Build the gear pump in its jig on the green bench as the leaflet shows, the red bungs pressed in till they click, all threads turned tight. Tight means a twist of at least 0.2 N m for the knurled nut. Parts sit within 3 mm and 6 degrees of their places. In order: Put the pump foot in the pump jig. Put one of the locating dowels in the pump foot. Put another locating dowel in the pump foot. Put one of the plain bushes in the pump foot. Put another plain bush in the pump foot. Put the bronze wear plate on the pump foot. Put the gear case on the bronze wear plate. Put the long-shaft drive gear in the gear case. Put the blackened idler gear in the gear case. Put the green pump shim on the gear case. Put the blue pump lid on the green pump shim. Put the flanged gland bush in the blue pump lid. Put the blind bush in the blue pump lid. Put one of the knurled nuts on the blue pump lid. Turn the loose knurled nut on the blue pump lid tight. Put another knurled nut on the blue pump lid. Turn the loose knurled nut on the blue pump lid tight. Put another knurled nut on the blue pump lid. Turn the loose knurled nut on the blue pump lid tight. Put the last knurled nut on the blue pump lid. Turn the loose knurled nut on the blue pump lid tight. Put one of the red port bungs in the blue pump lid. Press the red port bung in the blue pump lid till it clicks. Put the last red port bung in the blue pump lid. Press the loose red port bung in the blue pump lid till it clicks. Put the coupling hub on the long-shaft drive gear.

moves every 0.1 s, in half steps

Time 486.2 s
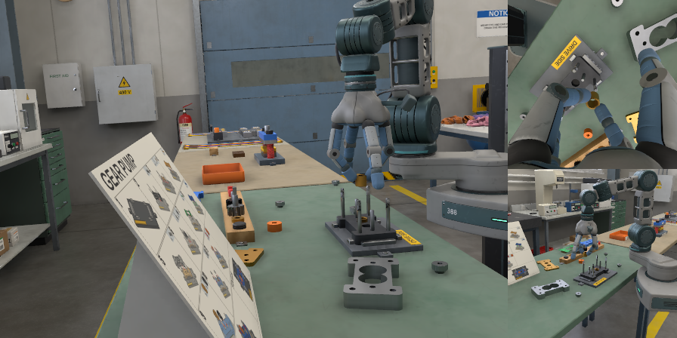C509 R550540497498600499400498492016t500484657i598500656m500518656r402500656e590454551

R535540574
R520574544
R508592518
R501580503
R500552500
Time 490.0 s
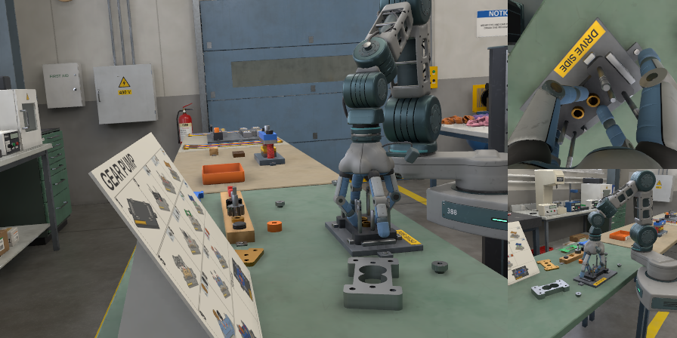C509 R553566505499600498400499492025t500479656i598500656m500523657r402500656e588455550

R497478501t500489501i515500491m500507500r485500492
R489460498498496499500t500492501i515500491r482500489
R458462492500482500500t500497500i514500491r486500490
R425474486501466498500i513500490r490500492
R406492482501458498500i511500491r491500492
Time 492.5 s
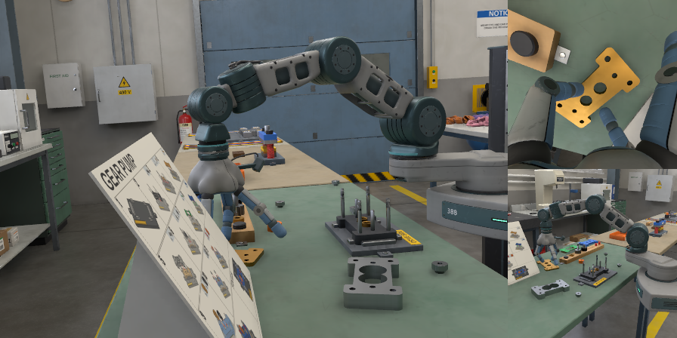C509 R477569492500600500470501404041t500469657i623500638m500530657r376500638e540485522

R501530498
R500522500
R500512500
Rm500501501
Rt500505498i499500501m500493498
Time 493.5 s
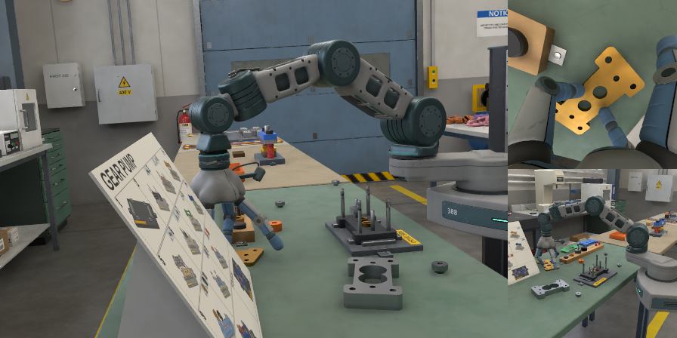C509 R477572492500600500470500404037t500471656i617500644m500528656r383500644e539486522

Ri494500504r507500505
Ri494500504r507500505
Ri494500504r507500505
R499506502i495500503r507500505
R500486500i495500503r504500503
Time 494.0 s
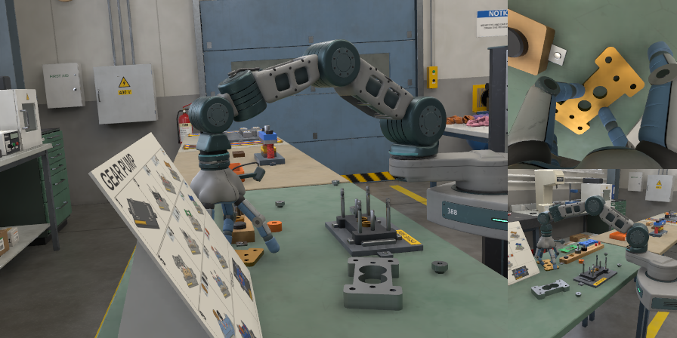C509 R477572492500600500470500404037t500471656i608500649m500528656r393500651e539486522

R502460501i495500503r501500500
R508424502502502501500r497500498
R519400504502508501500i496500502
R543408506500518500500i496500502r497500498
R566428513500530500500
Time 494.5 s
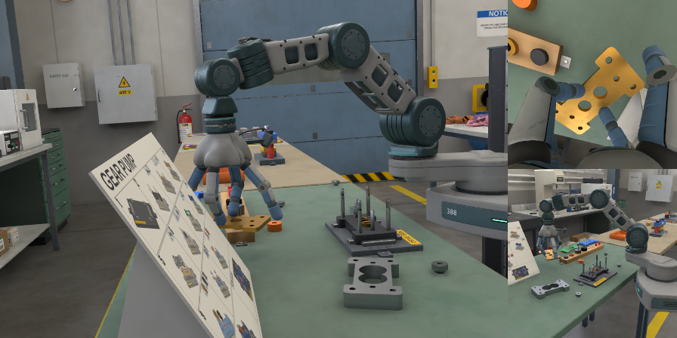C509 R484554493500600501461501408037t500472656i602500653m500528656r392500651e545478524

R586448523500538500500
R595462523500542500500i498500502
R598474523500544500500
R598478523500546500500i497500502
R600480524501546498500e571464549
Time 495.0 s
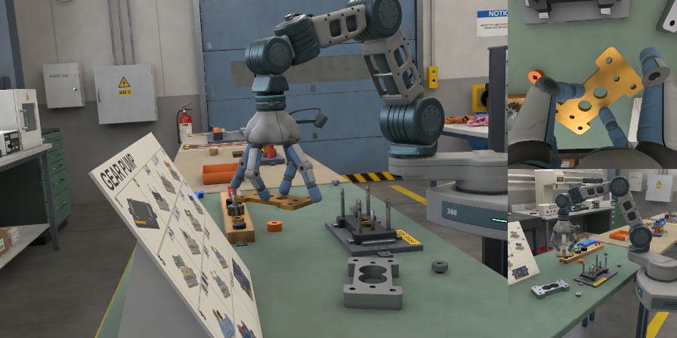C509 R508546499499600501429500430037t500472656i599500655m500528656r391500650e565462535

R600482524499544497500
R600482524499544497500
R600482524501544498500
R601482522501546498500
R600484524500546500500
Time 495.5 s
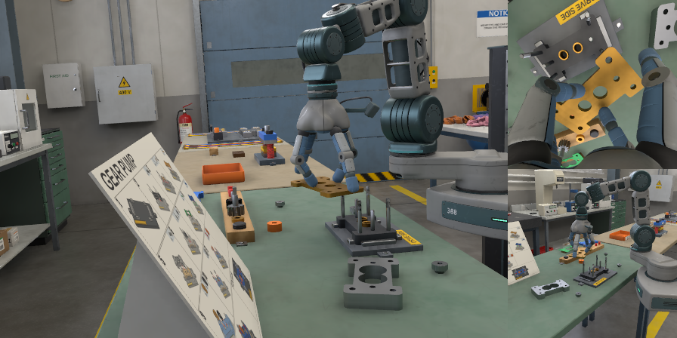C509 R535543505499600501406500465037t500472656i598500655m500528656r391500650e585455548

R600492524500544500500
R596502522499542497500
R570514515499530497500
R539520509501518498500
R515514502
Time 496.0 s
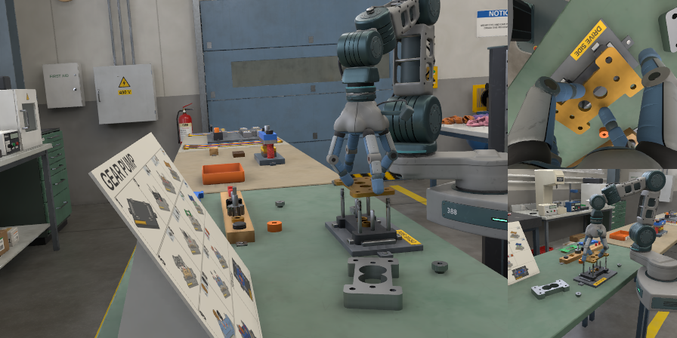C509 R552546509499600501400499491037t500472656i598500655m500528656r391500650e596454559

R504502500
hold
hold
hold
R500500500498500499500
R499504502
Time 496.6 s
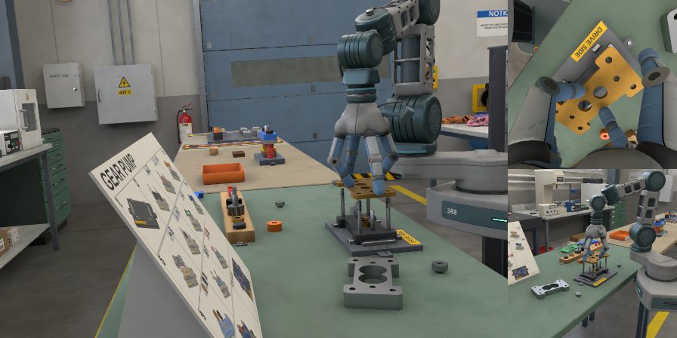C509 R553547509500600501400500492037t500472656i598500655m500528656r391500650e596454559

R499506502
R500506500
R500508500
R500508500
R502506501
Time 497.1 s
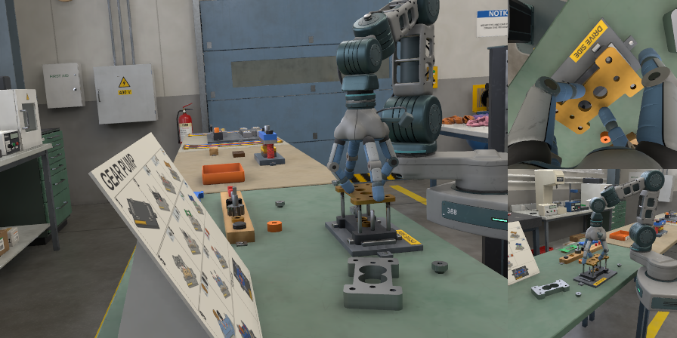C509 R552550509500600500400500492037t500472656i598500655m500528656r391500650e596454558

R502506501
R500508500
R500508500
R500506500
R500506500499500502500
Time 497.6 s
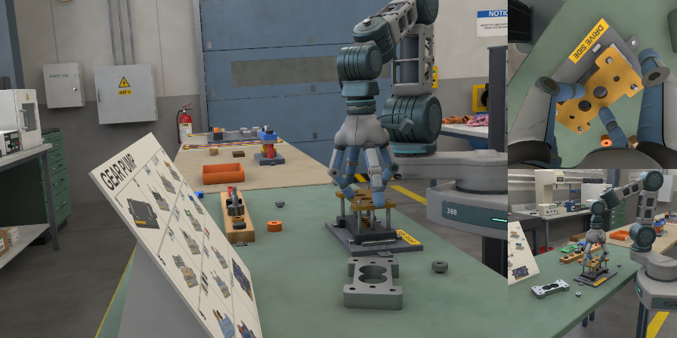C509 R553552509500600500400500492037t500472656i598500655m500528656r391500650e595454557

R500508500
R502508501
R500508500
R500492500
hold
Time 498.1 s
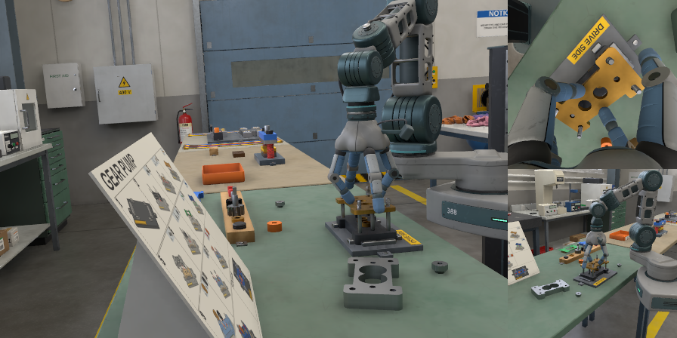C509 R552554509500600500400500492037t500472656i598500655m500528656r391500650e594454557

hold
hold
hold
hold
R500494500
R500492500
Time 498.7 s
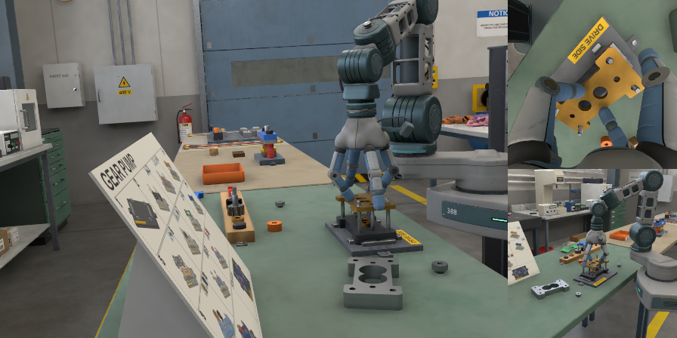C509 R552554509500600500400500492037t500472656i598500655m500528656r391500650e595454557

R500492500
hold
hold
hold
R502496497507498500500
R503496495512498500500
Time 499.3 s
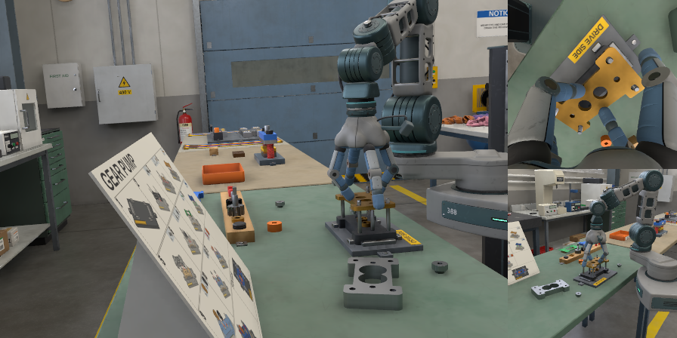C509 R552553509500600502400500492037t500472656i598500655m500528656r391500650e594454556

R502500497
R501504498
R502508501
R500508500
R500508500
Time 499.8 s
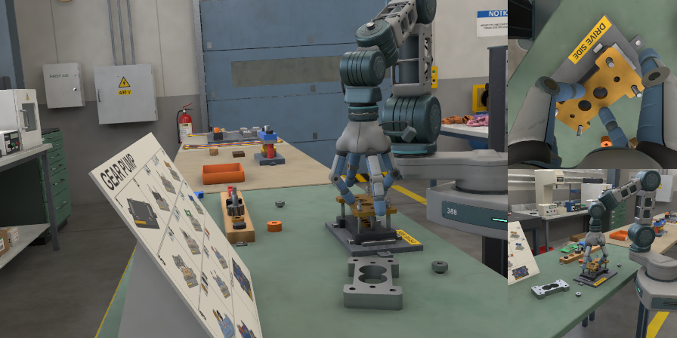C509 R553555509500600505400500491037t500472656i598500655m500528656r391500650e592454554

R501508503
R500508500
R500506500
R500506500
R500506500
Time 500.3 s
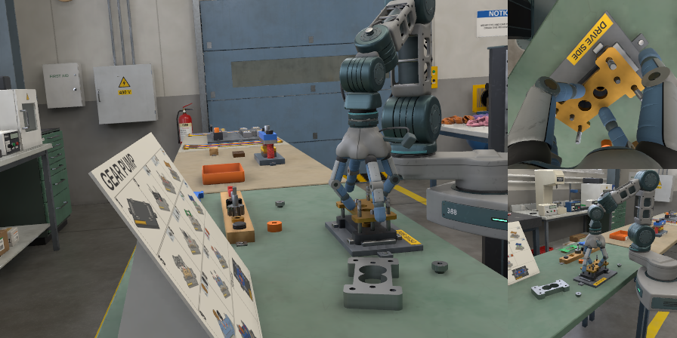C509 R553558509500600505400500491037t500472656i598500655m500528656r391500650e591454552

R502508501
R502508501
R500506500
R501506498
R500508500
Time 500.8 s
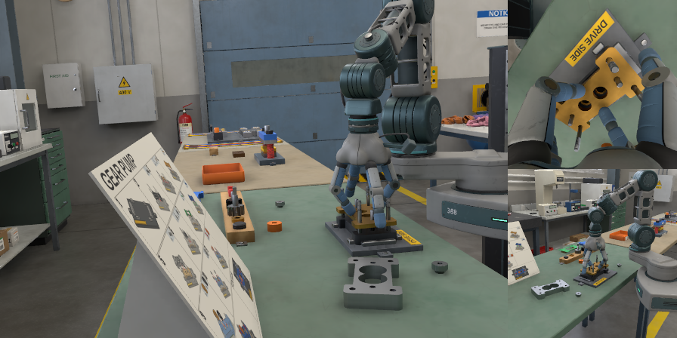C509 R553561509500600505400500491037t500472656i598500655m500528656r391500650e590454551

R500508500
R500506500
R502506501
R502508501
R500506500
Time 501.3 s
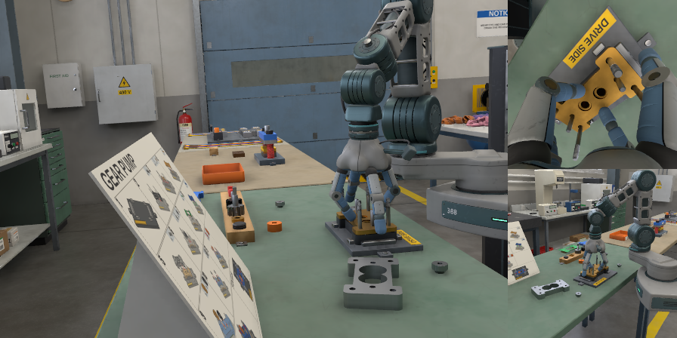C509 R553564509500600505400500491037t500471656i598500655m500528656r391500650e589454549

R500496500
hold
hold
hold
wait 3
R501500498t500533479i503500499m500451462r498500498
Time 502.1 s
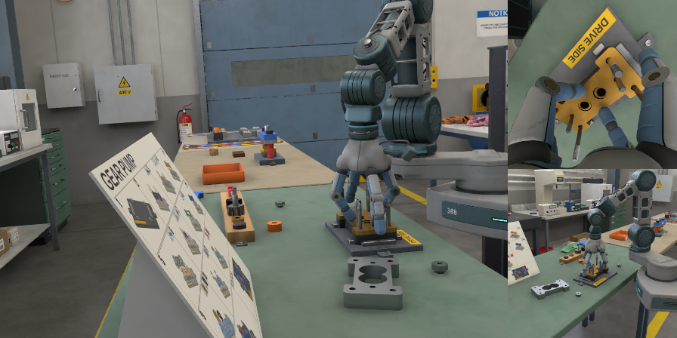C509 R553564509500600505400500491037t500472656i598500655m500528656r391500650e589454549

Rt500516492i513500493m500473485r494500496
Rt500495500i520500487m500503499r488500490
Rt500488502i519500487m500513501r487500489
Rt500486502i514500490m500515502
Rt500490502i509500493m500513502
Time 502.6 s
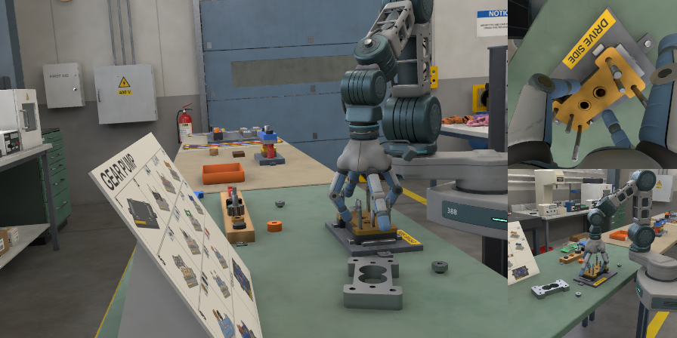C509 R553564509500600505400500491060t500460657i620500641m500539657r377500639e589454549

Rt500497501m500505501
Rt500499500m500502500
R500484500t500496500i501500499m500504500
R500460500
R500434493500502500500
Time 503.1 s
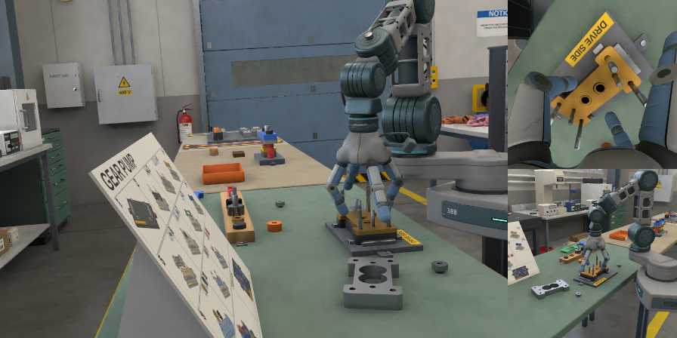C509 R553559509500600505400500491071t500455658i624500639m500545658r376500638e591454551

R497414482
R491422453500506500500
R485446422500512500500
R481476401500516500500
R479498393498516499500
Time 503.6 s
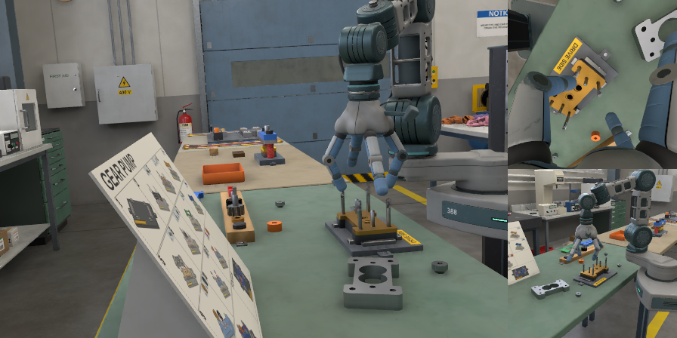C509 R550544491500600504400500501072t500454658i624500638m500545658r376500638e589454546

R479508393497516501500
R479512393497514501500
R482514392497514501500
R482516392496516502500e464522414
R481522394496516502500
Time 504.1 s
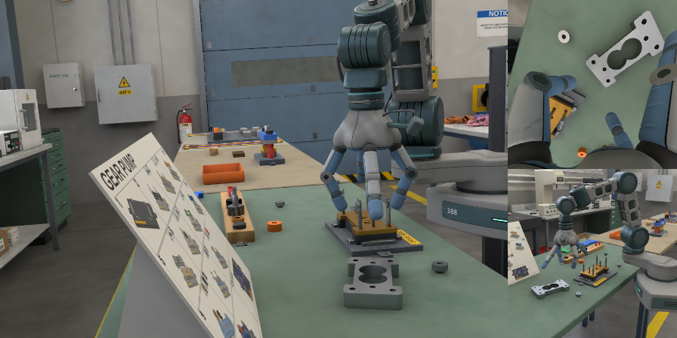C509 R545548463500600503401500515072t500454658i624500638m500545658r376500638e579457522

R481530398496514502500
R482546408495514501500
R485566422497512501500
R490570450497506501500
R495560476
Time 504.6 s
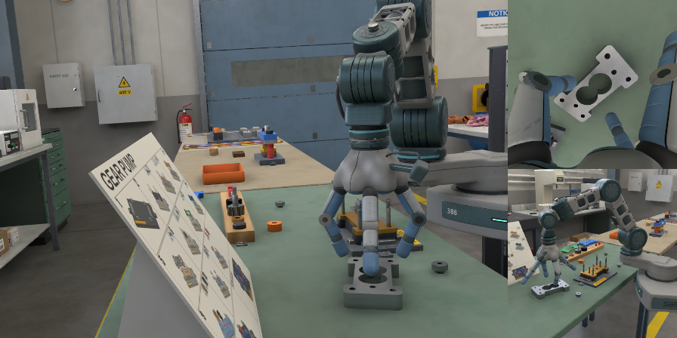C509 R541562443501600502403500524072t500454658i624500638m500545658r376500638e572466500

R499534497
R499514502
hold
hold
R501500503
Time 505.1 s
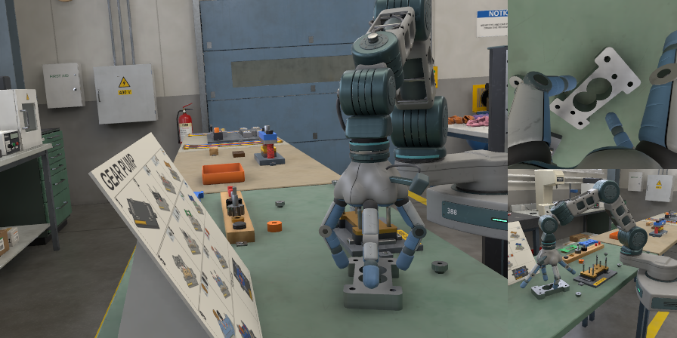C509 R541565443500600501403500524072t500454658i624500638m500545658r376500638e571467499

R501512503
R501526503500502500500
R501532503
R500530500
R500520500
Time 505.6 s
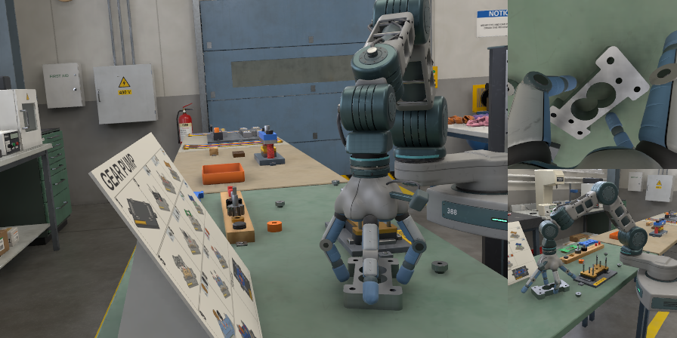C509 R541572443500600501403500525072t500454658i624500638m500545658r376500638e570469497

R500512500
hold
hold
Rt500506500m500495500
hold
Rt500506500m500495500
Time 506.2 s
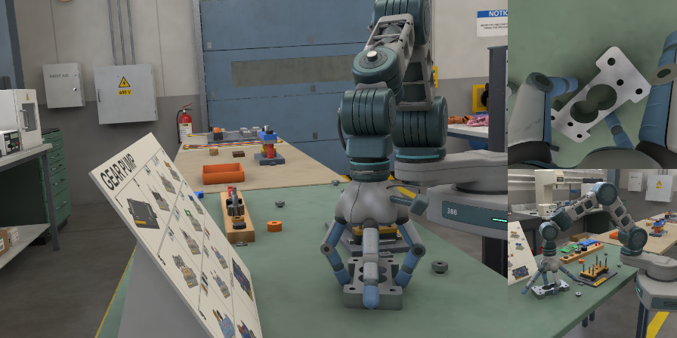C509 R541573443500600501403500525065t500459658i624500638m500542658r376500638e570469497

Rt500506500m500495500
Rt500506500m500495500
Rt500506500m500495500
Rt500500499m500495500
Rt500510497m500487496
Rt500527488i497500503m500463481r503500503
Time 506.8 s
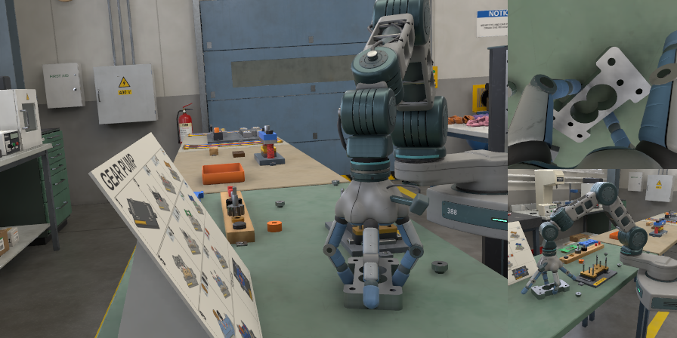C509 R541573443500600501403500525054t500463658i624500638m500536658r376500638e570469497

Rt500541477i494500505m500446462r506500505
Rt500543472i493500506m500443454r507500506
Rt500542473i493500505m500442454r507500505
Rt500541474i493500505r507500505
Rt500541475i493500505r507500505
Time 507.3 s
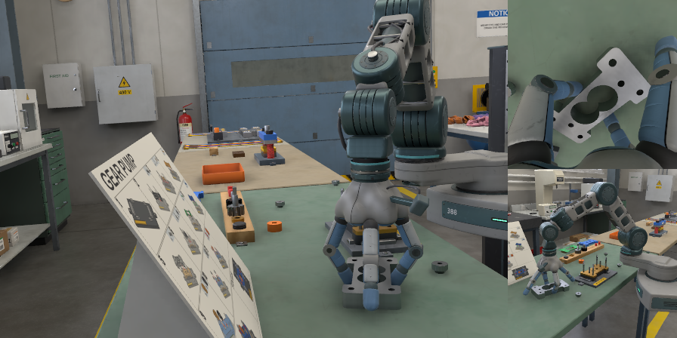C509 R541573443500600501403500525050t500467656i615500646m500536657r385500646e570469497

Ri493500505r507500505
R500496500i493500505r507500505
R500474500i493500504m500442453r507500504
R500448500i493500504r507500504
R500418500
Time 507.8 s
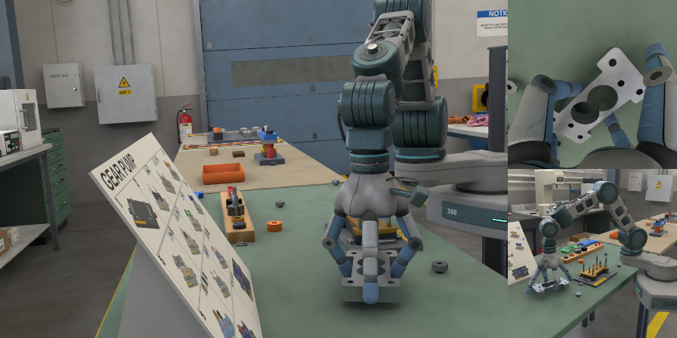C509 R541568443500600501403500525050t500467656i605500652m500536657r395500652e571468498

R501398505500498500500i494500503r506500503
R505398524500496500500
R509412552500494500500
R515440578500490500500i497500501r503500501
R519464594502486501500
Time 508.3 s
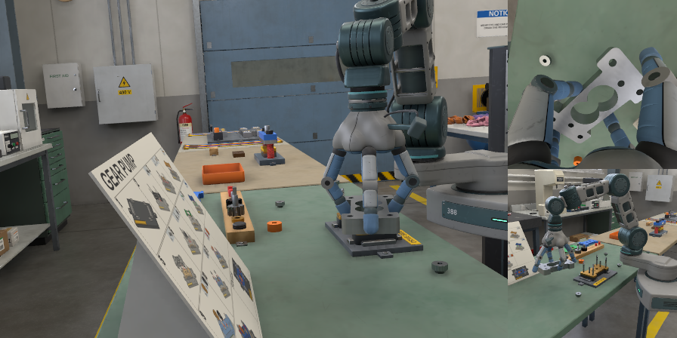C509 R542547451500600500402500521050t500467656i599500655m500536657r401500655e577459513

R521482603502484501500
R520492604503484499500
R519496606503486499500
R519496606503486499500
R519496606500486500500
